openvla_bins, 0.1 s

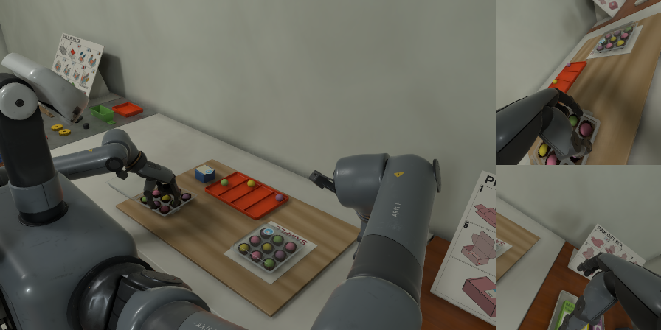R 234 155 756, 0 87 49, 81 -28 52, 96, tips 17 -13 122, 29 106 123, 6 107 125, -18 107 121. L -244 109 1243, 0 87 49, -95 14 -26, 28, tips 17 -16 124, 26 -77 125, 6 -44 75, -13 -40 67. Camera 750, -1 -87 -49

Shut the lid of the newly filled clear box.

128 128 128 128 128 128 255 128 128 128 128 128 128 128 128 128 128 128 128 127 123 127 128 128 128 74 128 128 128 128 128 128 128 128 128 128 128 128
